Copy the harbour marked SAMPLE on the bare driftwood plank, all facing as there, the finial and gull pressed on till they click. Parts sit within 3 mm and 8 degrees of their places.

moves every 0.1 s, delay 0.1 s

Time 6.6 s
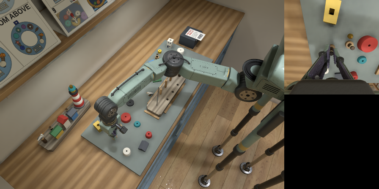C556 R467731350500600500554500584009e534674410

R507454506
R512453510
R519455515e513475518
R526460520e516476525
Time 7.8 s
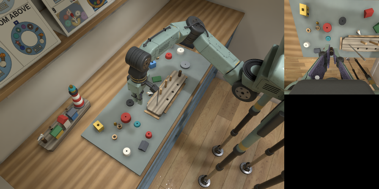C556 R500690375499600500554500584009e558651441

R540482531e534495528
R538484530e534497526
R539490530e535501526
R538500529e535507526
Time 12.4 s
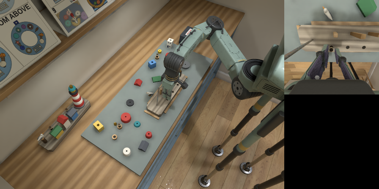C556 R535723403500600500554500584019e592674473

R497450499e498473493
R495448499
R494448498
R490451498
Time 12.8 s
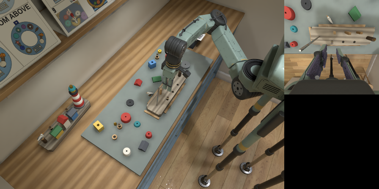C556 R534701403500600500554500584028e591663470

R484454496
R476465495
R468481493e477485482
R461500491e473493482
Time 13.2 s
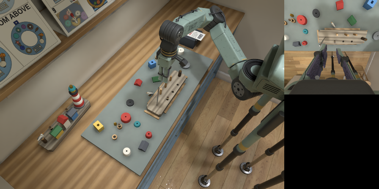C556 R526684401500600500554500584028e585654464

R457515488e469502482
R455522485e467508482
R456524483e467509480
R458524479e467509478
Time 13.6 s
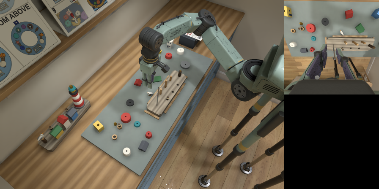C556 R507689395501600500554499584028e572653456

R459524476e468510476
R461524473e468510473
R463525471e470511471
R464525467e471513469
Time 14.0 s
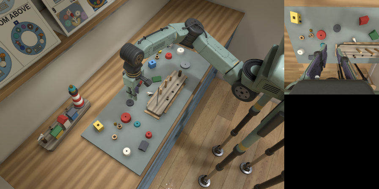C556 R491699384501600500554499584028e557657445

R466525466e472513467
R470528467e475513468
R474532469e479516471
R480537476e484519479
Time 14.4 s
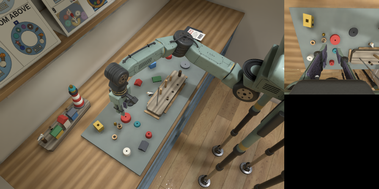C556 R477711370501600500554499584028e545663430

R486538484e490519488
R493531493e495514496
R497521498
R500510500
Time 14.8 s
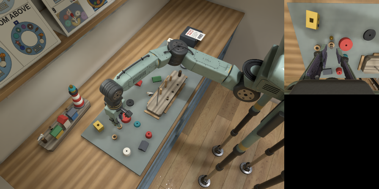C556 R472725364501600501554499584028e540670423

hold
hold
hold
R500504500
R500508500
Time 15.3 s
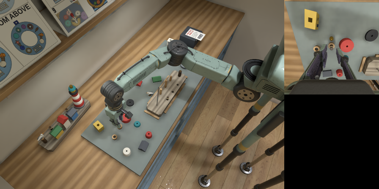C556 R472726364500600500554500584028e540671424

R500514500
R500517500
R500515500
R500511500
